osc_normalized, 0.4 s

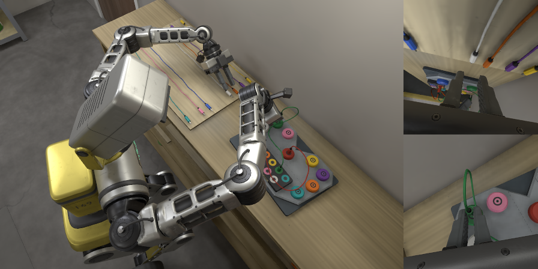R 603 16 86, 61 -2 -79, -4 -100 -1, 11. L 507 228 60, 22 -70 -68, 95 30 0, 24. Base. Camera 157 -435 928, 17 48 -86, 94 -35 -1

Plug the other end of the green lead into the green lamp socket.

[-0.006, 0.008, -0.050, 0.000, 0.000, 0.000, 1.00, 0.000, 0.000, 0.000, 0.000, 0.000, 0.000, 0.57, 0.000, 0.000, 0.000]
